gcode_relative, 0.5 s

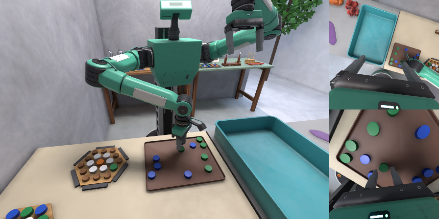R 597 -160 822, -1 0 -100, 67 -74 -1, 39. L 620 59 1230, 39 1 -92, -4 -100 -3, 110. Base. Camera 1081 -391 1313, -83 26 -50, 30 95 -1

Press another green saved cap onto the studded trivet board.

T1 G91 G1 X0.8 Y1.7 Z-13.4
